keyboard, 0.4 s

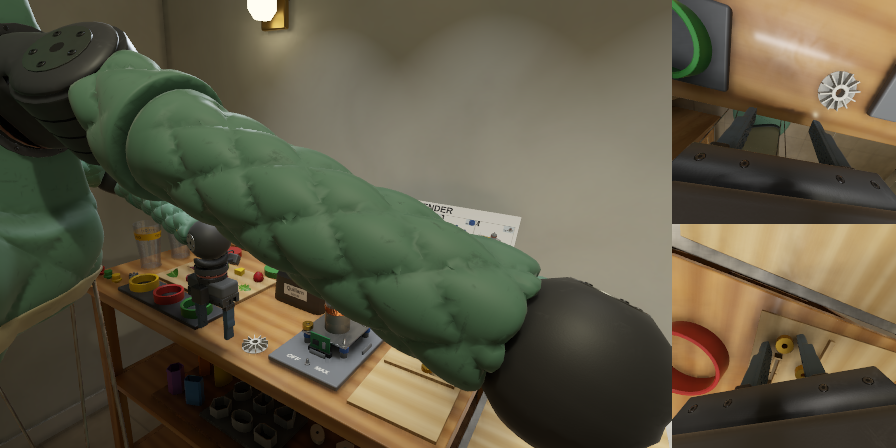R 264 494 704, 0 100 0, -1 0 -100, 36. L -253 476 767, 1 100 0, 84 -1 -54, 74. Base. Camera 524, 1 28 96, 100 -3 0

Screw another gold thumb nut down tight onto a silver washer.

R> f3 x18
